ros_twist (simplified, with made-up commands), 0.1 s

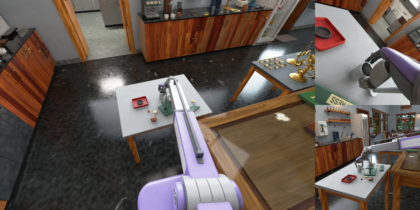R 889 -74 79, 0 0 -100, 93 37 0, 52, tips 15 14 122, 23 81 123, 6 81 123, -8 31 79, -18 32 71. Base. Head -12 49. Camera 33 154 920, 64 -14 -76, -21 -98 0

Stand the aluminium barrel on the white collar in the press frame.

twist: {linear: {x: 0.005, y: 0.007, z: -0.008}, angular: {x: 0.00, y: 0.00, z: 0.00}}
gripper: {position: 0.047}
thumb: {thumb_x: 0.000, thumb_y: 0.000, thumb_z: 0.000}
index: {index_x: 0.000, index_y: 0.000, index_z: 0.000}
middle: {middle_x: 0.000, middle_y: -0.011, middle_z: 0.000}
ring: {ring_x: 0.000, ring_y: 0.000, ring_z: 0.000}
little: {little_x: 0.000, little_y: 0.000, little_z: 0.000}
cmd_vel: {linear: {x: 0.000, y: 0.000}, angular: {z: 0.00}}
head: {pan: 0.00, tilt: 0.00}
